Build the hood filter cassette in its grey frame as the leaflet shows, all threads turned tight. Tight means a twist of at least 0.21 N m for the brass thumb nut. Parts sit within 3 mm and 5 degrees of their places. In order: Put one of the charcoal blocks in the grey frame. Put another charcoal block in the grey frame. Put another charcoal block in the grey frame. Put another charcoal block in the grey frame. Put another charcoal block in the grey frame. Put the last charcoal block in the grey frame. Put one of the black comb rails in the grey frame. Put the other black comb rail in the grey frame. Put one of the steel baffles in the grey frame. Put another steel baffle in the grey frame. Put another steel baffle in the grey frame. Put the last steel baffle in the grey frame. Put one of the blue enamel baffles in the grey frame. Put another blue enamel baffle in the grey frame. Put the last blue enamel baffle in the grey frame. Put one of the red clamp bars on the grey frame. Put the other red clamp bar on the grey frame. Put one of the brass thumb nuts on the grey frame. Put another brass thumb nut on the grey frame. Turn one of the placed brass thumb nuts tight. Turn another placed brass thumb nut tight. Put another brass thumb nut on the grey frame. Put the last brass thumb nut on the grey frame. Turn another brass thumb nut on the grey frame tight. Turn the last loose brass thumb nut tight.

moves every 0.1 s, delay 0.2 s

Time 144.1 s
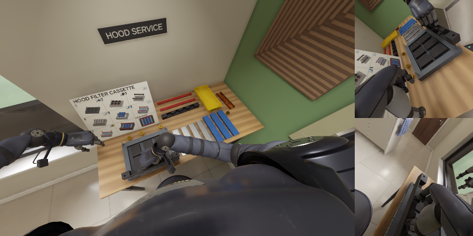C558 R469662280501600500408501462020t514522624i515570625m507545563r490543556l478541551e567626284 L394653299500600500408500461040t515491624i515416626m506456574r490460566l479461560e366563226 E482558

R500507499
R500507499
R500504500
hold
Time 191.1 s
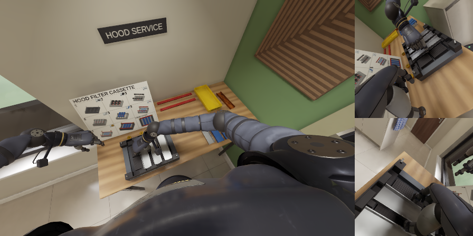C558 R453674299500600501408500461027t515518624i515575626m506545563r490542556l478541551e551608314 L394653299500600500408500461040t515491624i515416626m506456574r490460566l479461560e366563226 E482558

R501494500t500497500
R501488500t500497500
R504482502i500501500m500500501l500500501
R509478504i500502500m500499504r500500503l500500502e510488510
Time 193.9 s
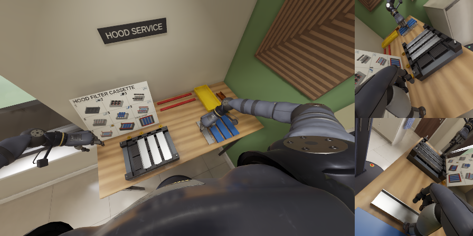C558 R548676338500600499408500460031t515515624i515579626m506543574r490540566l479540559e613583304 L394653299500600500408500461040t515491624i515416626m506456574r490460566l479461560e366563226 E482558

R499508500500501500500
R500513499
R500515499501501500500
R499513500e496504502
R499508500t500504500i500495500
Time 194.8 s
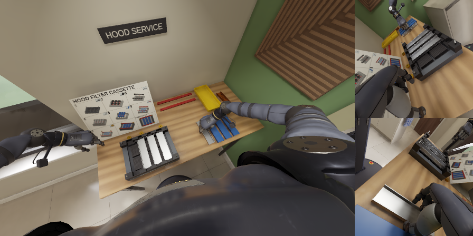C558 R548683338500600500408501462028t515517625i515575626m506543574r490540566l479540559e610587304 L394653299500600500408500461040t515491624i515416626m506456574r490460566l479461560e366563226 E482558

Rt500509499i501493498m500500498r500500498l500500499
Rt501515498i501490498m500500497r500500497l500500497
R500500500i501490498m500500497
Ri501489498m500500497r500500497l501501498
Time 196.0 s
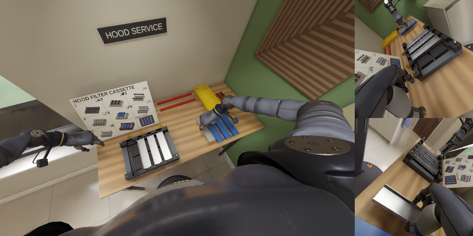C558 R545668337501600501407501462025t515518624i514572626m506543566r490541559l479541553e614580303 L394653299500600500408500461040t515491624i515416626m506456574r490460566l479461560e366563226 E482558

R452493482500499501500m500501498r500501498e484508513
R450495480e480512514
R449495479
R449495479m500501500r499502499
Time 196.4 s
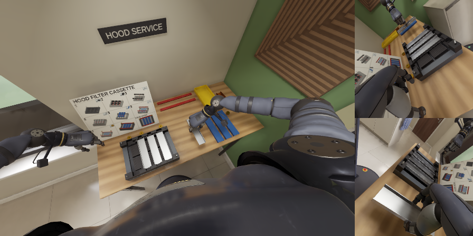C558 R526663329500600501408500461025t515518624i514572626m506544563r490542557l478542551e611581307 L394653299500600500408500461040t515491624i515416626m506456574r490460566l479461560e366564226 E482558

R450495479
R450495480
R449495480
R450495480501500501500
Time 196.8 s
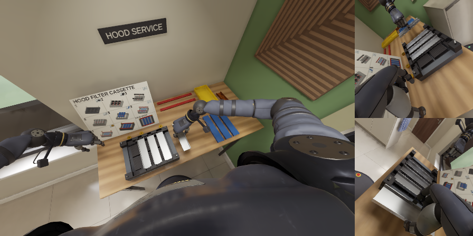C558 R504661320500600501408500461025t515518624i514572626m506545563r490543556l478542551e600588313 L394653299500600500408500461040t515491624i515416626m506456574r490460566l479461560e366564226 E482558

R450495479e460514512
R450495479
R450495480
R450495480
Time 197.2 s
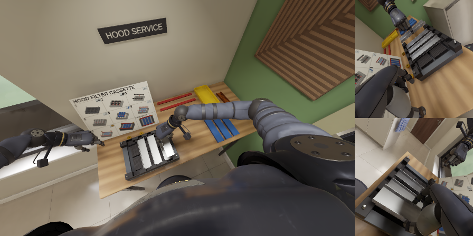C558 R481659311499600501408500461025t515518624i514572626m506545563r489543556l478542551e583595319 L394653299500600500408500461040t515491624i515416626m506456574r490460566l479461560e366563226 E482558

R450495480
R450495479
R451495479
R456499482501499501500
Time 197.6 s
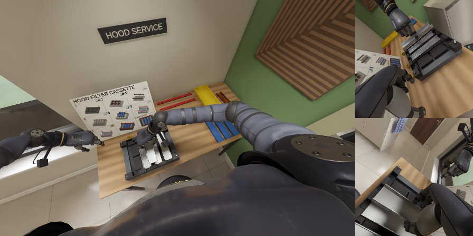C558 R459657302499600501408500461025t515518624i514572626m506545563r489543556l478542551e562601320 L394653299500600500408500461040t515491624i515416626m506456574r490460566l479461560e366563226 E482558

R464505486
R477515490
R489522495
R497520498
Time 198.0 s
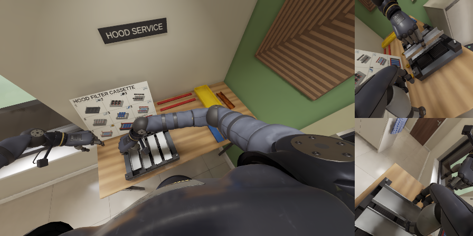C558 R441658295499600502408500460025t515518624i514573626m506545563r489543556l478542551e543604317 L394653299500600500408500461040t515491624i515416626m506456574r490460566l479461560e367563226 E482558

R500514499
R501508500
hold
hold
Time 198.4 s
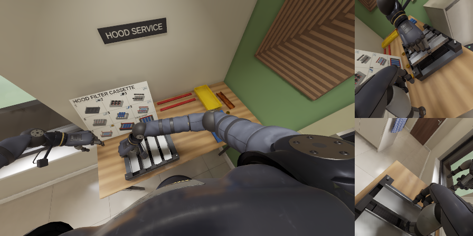C558 R439666294499600502408500460025t515518624i514573626m506545563r489543556l478542551e539607313 L394653299500600500408500461040t515491624i515416626m506456574r490460566l479461560e366563226 E482558

R500499500
hold
R500500500501501500500
R500502501
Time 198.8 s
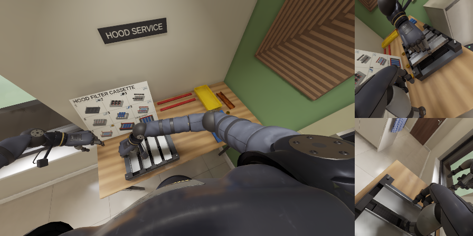C558 R439666294499600502408500460025t515518624i514573626m506545563r489543556l478542551e539607313 L394653299500600500408500461040t515491624i515416626m506456574r490460566l479461560e366563226 E482558

R500504500501500500500
R500505499502500500500
R500504498501500500500
R501503498
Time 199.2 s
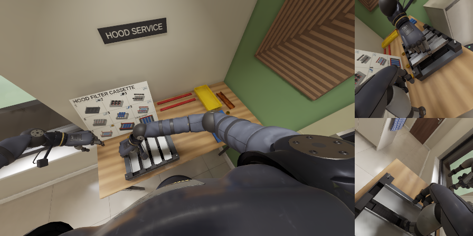C558 R439668294499600504408500461025t515518624i514573626m506545563r489543556l478542551e539607313 L394653299500600500408500461040t515491624i515416626m506456574r490460566l479461560e366563226 E482558

R500503499499500500500
R499504500498500499500
R499505501497500499500
R499505501497500499500
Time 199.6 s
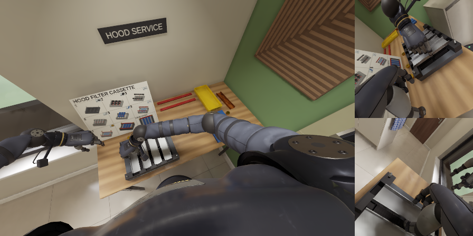C558 R439669293499600504408500461025t515518624i514573626m506545563r489543556l478542551e539608312 L394653299500600500408500461040t515491624i515416626m506456574r490460566l479461560e366563226 E482558

R499505500
R500505500
R501506500
R501505500
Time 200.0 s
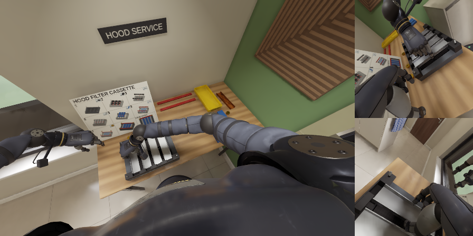C558 R439672293500600500408500461025t515518624i514573626m506545563r489543556l478542551e537609311 L394653299500600500408500461040t515491624i515416626m506456574r490460566l479461560e366563226 E482558

R501503500t499512498
hold
hold
hold
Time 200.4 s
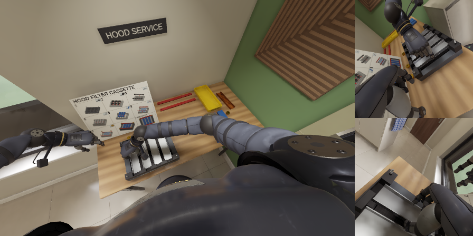C558 R439674294500600500408500461025t515519624i514573626m506545563r489543556l478542551e537609311 L394653299500600500408500461040t515491624i515416626m506456574r490460566l479461560e366563226 E482558

Rt500506499i501494499
Rt501500500i500499500
Rt500498500i500501500
Rt500497500i500503500
Rt500497500i500503500
hold
Rt500497500
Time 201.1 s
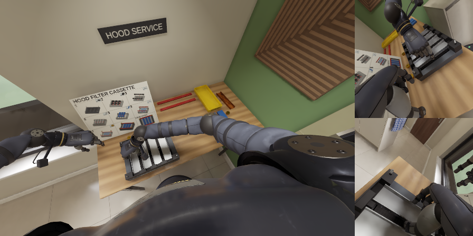C558 R439674294500600500408500461028t515517624i514575626m506545563r489543556l478542551e537609311 L394653299500600500408500461040t515491624i515416626m506456574r490460566l479461560e366563226 E482558

R500498500t500496500e499496504
R501492500e500494506
R502484501t500496500e503495506
R506479502t500498500i500501500m500500501r500500501
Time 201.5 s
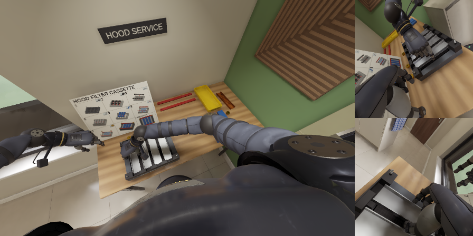C558 R439674294500600500408500461030t515516624i514577626m506545563r489543556l478542551e537609311 L394653299500600500408500461040t515491624i515416626m506456574r490460566l479461560e366563226 E482558

R514479505t500501500i500503500m500499505l500498504
R525485510m500498507r500498506l500499503
R536494514m500498508r500499504l501498506
R545501518m500500506r500498506
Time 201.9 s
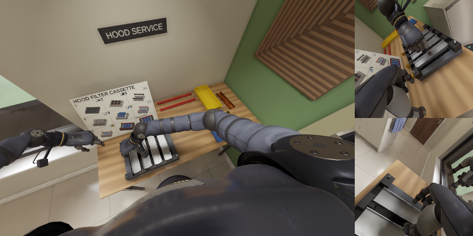C558 R442666295500600500408500461033t515513624i514578626m506545564r490543557l478541552e541606315 L394653299500600500408500461040t515491624i515416626m506456574r490460566l479461560e366563226 E482558

R549504520i501500500r500500503l501499504
R550505520m500501502
R550505519m500500501r500500502
R550505519l500500501
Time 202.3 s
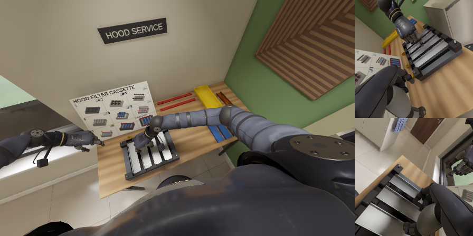C558 R457665301500600500408500461032t515514624i514579626m506543572r490541562l479539557e559604318 L394653299500600500408500461040t515491624i515416626m506456574r490460566l479461560e366563226 E482558

R550506520e542484498
R551506520r500499501
R550505520
R550505520r500499501
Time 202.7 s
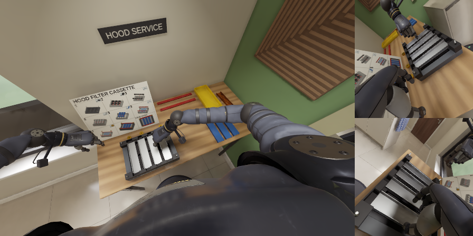C558 R482667311500600500408500461032t515514624i515579626m506544574r490541565l478539559e580598318 L394653299500600500408500461040t515491624i515416626m506456574r490460566l479461560e366563226 E482558

R550506520
R550506520
R550505520
R550505520
